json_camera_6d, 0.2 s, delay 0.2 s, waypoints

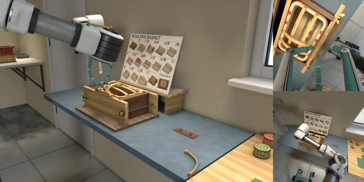R -173 -36 1194, 6 94 34, -75 27 -60, 38, tips 0 -25 200, 22 13 199, -22 13 199. Base. Camera 483, 0 -96 -28
{"arm": {"position": [-0.173, -0.036, 1.194], "rotation": [0.655, 0.216, -0.724, -0.753, 0.267, -0.601], "gripper": 0.038, "thumb": [0.000, -0.025, 0.200], "index": [0.022, 0.013, 0.199], "middle": [-0.022, 0.013, 0.199]}, "base": [0.000, 0.000, 0.000]}

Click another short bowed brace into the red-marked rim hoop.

{"arm": {"position": [-0.172, -0.024, 1.198], "rotation": [0.655, 0.214, -0.724, -0.752, 0.278, -0.598], "gripper": 0.037, "thumb": [0.000, -0.025, 0.200], "index": [0.021, 0.013, 0.199], "middle": [-0.022, 0.013, 0.199]}, "base": [0.000, 0.000, 0.000]}
